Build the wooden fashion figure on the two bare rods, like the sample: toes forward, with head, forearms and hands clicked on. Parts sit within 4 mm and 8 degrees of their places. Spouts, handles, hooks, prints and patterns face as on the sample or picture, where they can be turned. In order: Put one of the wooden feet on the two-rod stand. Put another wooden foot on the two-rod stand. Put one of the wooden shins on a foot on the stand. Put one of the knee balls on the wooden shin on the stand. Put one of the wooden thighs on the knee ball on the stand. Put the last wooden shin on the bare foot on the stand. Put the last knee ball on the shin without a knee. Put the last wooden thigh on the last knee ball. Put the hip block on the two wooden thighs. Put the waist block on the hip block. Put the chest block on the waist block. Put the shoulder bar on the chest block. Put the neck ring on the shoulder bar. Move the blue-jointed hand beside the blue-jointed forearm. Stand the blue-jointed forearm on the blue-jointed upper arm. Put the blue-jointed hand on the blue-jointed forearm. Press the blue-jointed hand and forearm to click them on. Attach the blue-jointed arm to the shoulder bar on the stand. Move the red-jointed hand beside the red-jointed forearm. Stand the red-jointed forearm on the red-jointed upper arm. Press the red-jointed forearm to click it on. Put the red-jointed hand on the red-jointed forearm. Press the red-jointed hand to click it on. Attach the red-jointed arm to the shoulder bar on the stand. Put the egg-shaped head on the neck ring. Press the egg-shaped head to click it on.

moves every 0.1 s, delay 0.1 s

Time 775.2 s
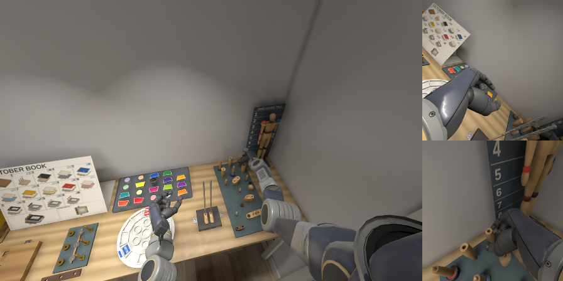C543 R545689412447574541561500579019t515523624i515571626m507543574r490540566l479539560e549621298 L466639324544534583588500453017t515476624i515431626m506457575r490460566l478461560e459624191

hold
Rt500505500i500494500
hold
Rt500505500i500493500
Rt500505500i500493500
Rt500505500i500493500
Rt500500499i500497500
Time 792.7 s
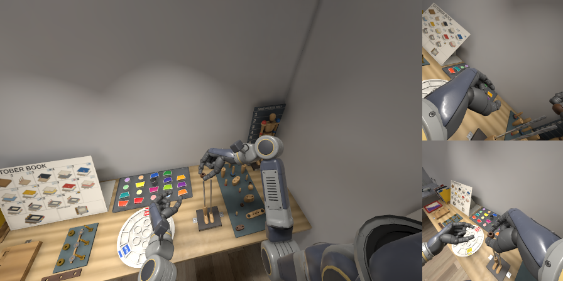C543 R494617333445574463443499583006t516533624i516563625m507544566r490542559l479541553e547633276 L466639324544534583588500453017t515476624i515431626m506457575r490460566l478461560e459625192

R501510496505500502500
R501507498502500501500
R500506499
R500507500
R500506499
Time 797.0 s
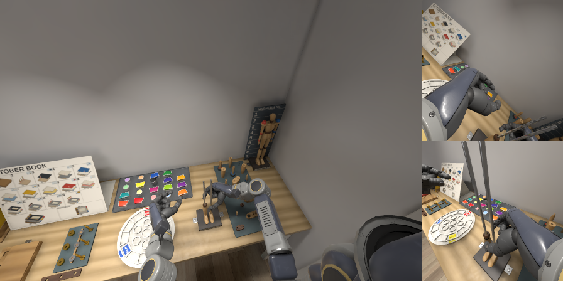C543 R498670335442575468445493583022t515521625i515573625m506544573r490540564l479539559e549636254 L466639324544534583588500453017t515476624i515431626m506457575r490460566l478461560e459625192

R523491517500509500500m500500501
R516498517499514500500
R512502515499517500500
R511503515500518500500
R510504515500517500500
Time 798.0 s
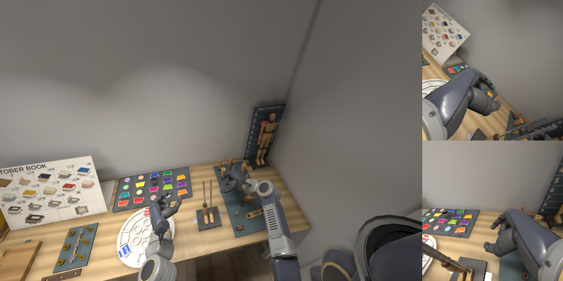C543 R513670355433574501497496600022t515521625i515573625m506544574r490540566l479539560e548636251 L466639324544534583588500453017t515476624i515431626m506457575r490460566l478461560e458625192

R509503515500517500500
R509504514499517500500
R509504515499517500500
R509503515499517500500
R509503515499518500500
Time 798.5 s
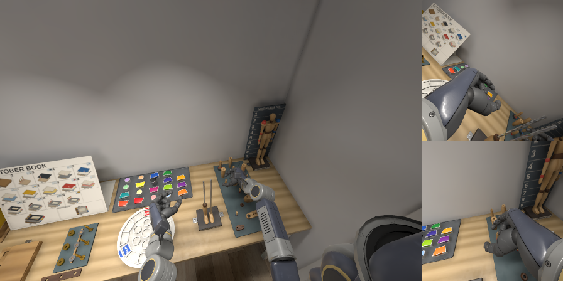C543 R518672365436574521529497596022t515521625i515573625m506544574r490540566l479539560e548636250 L466639324544534583588500453017t515476624i515431626m506457575r490460566l478461560e458625192

R509503515500518500500
R509503515500517501500
R508503515499517501500
R508503516499518500500
R508504516499517500500
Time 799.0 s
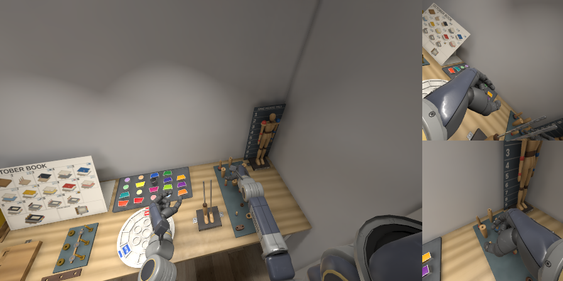C543 R523674374446574540558499581022t515521625i515573625m506544574r490540566l479539560e548636254 L466639324544534583588500453017t515476624i515431626m506457575r490460566l478461560e458625192

R503509518500515500500
R498515519500512500500
R494515515500507500500
R494512510500503500500
R497506504
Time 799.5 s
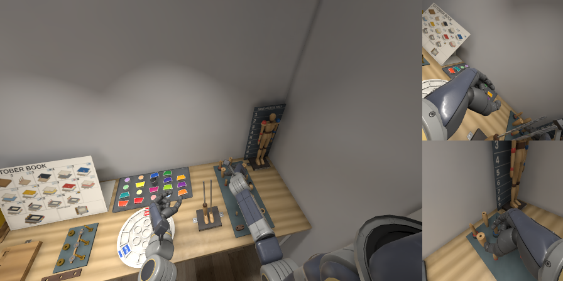C543 R523681384455574549574500568022t515521625i515573625m506544574r490540566l479539560e546636263 L466639324544534583588500453017t515476624i515431626m506457575r490460566l478461560e459625192

R499501500
hold
hold
hold
R498505502
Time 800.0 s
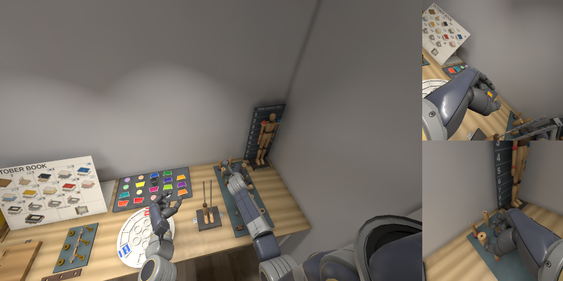C543 R523682385455574550574500567022t515521625i515573625m506544574r490540566l479539560e545635265 L466639324544534583588500453017t515476624i515431626m506457575r490460566l478461560e459624192

R495510506
R492514509
R490516511
R492514508
R494508504
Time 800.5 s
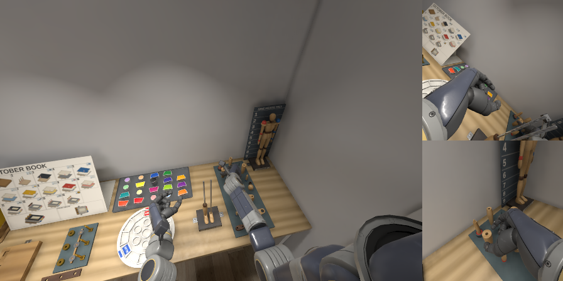C543 R519689389455574550574500567022t515521625i515573625m506544574r490540566l479539560e543634271 L466639324544534583588500453017t515476624i515431626m506457575r490460566l478461560e459625192

R497503501
hold
hold
hold
Rt500505500i500497500
Rt500506500i500496500
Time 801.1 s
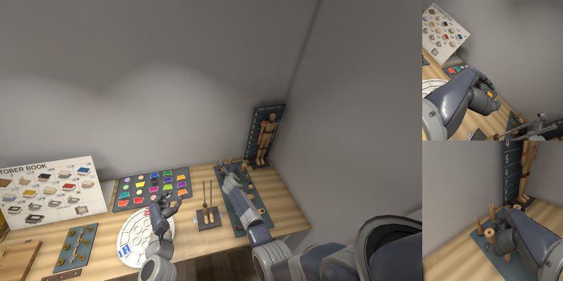C543 R518690390455574550574500567022t515521625i515573625m506544574r490540566l479539560e541633273 L466639324544534583588500453017t515476624i515431626m506457575r490460566l478461560e459624192

hold
Rt500505500i500496500
Rt500505500i500496500
Rt500505500i500496500
Rt500505500i500496500
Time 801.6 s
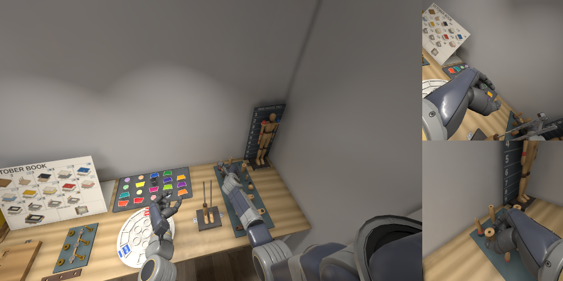C543 R518690390455574550574500567012t515529625i516568625m506544574r490540566l479539560e541633273 L466639324544534583588500453017t515476624i515431626m506457575r490460566l478461560e459624192

Rt500503499i500497499
Rt500508497i500492498m500500498r500500498l500500498
Rt501513495i502487496m500500497r500500497
R500498500t501514495i502487496l501500497
R500491500i502486496m500500497r500500497
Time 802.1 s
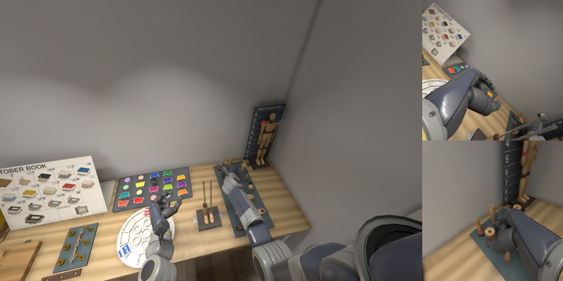C543 R518690390455574550574500567009t515531624i515566625m506544573r490540564l478539558e542633273 L466639324544534583588500453017t515476624i515431626m506457575r490460566l478461560e459624192

R500482499m500500497r500500497l501501497
R501471499m500500497
R500463498m500500497r500500497l500500498
R498460494500495500500m500500497l500500498
R496461489500490500500m500500497r500501497l500500498
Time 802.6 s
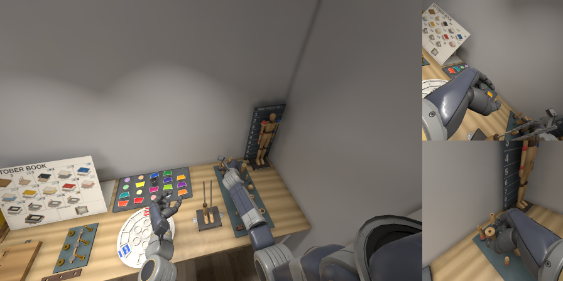C543 R518679390455574550574500567008t515532624i515566625m506544568r490540560l479540555e543634271 L466639324544534583588500453017t515476624i515431626m506457575r490460566l478461560e459624191

R494464484500486500500
R493467482500483500500m500500497r500501498l500501498
R493469482500482500500
R493470482500482500500
R492469482500482500500m500501499r499501499l500501499
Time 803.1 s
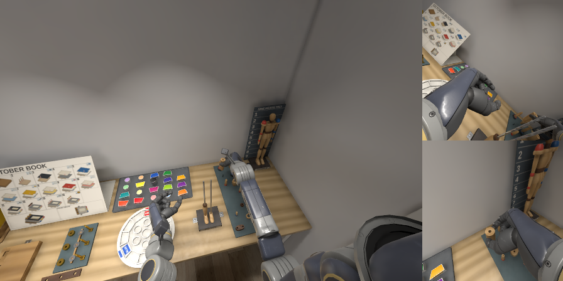C543 R515660382444575536554500584008t515532624i515566625m506544564r490541557l478541552e546635265 L466639324544534583588500453017t515476624i515431626m506457575r490460566l478461560e459624192

R492469482500482500500
R492469482500482500500
R492469482500482500500
R493469482500482500500
R493469482500482500500
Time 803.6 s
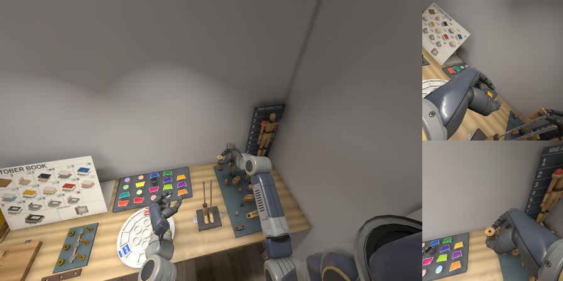C543 R510643371435575516524500597009t515532624i515566625m506545563r490542556l478542551e548635266 L466639324544534583588500453017t515476624i515431626m506457575r490460566l478461560e459625192

R492470482500482500500
R492469482500483501500
R492469482500483501500
R492469482500482500500
R492470482500482500500
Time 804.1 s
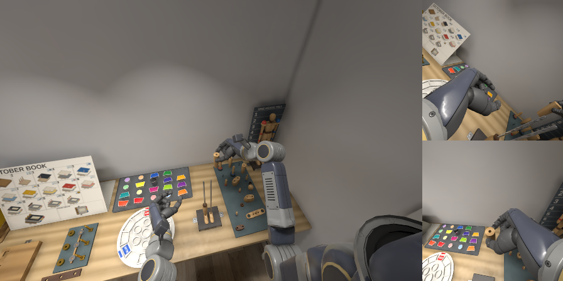C543 R506626361433574494491499600009t515532624i515566625m506545563r490542556l478542551e549633274 L466639324544534583588500453017t515476624i515431626m506457575r490460566l478461560e459625192

R491470482499483500500
R491469482499483500500
R491469482500482500500
R490472478500483500500e504489522
R488477473500485500500
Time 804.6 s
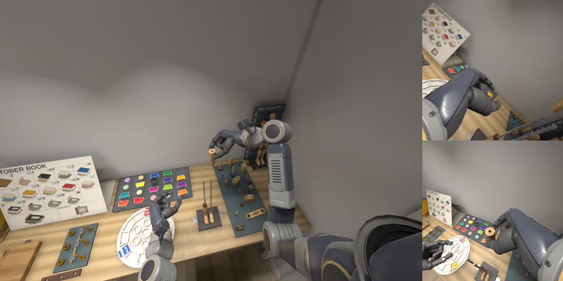C543 R501610351439575473459500591009t515532624i515566625m506545563r490542556l478542551e550628288 L466639324544534583588500453017t515476624i515431626m506457575r490460566l478461560e459624192

R486487468500490500500
R485497467500494500500
R488502473
R492503481
R496502490
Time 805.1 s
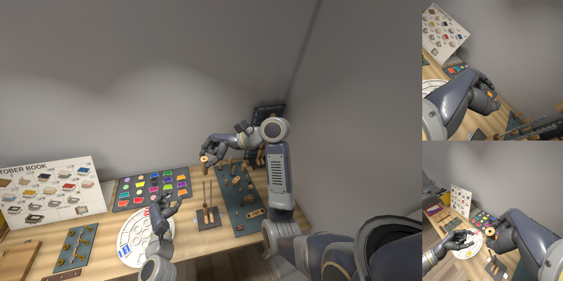C543 R495604335445575463444500583009t515532624i515566625m506545563r490542556l478542551e549628287 L466639324544534583588500453017t515476624i515431626m506457575r490460566l478461560e459624192

hold
hold
hold
hold
hold
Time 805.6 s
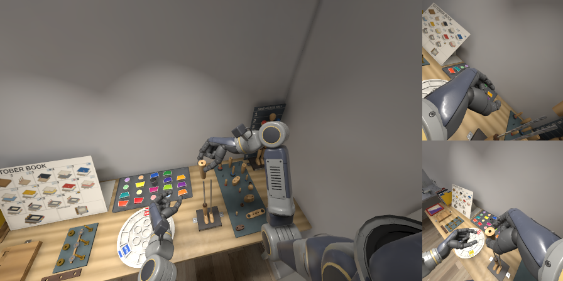C543 R494605333445575463444500583009t515532624i515566625m506545563r490542556l478542551e549629285 L466639324544534583588500453017t515476624i515431626m506457575r490460566l478461560e458625192

R501506497501500502500
R502511495502500504500
R501511496502500503500
R500508498
R500507499
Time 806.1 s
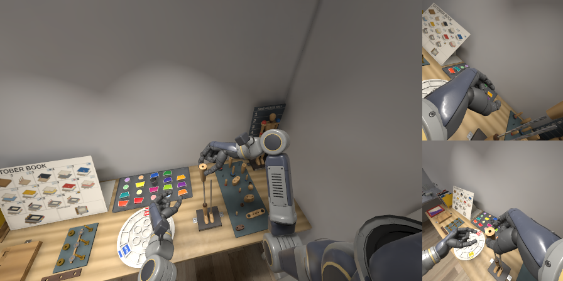C543 R494609332442573465444496583009t515532624i515566625m506545563r490542556l478542551e549631280 L466639324544534583588500453017t515476624i515431626m506457575r490460566l478461560e458625192

R500506499
R500505499
R500505499
hold
R500501498
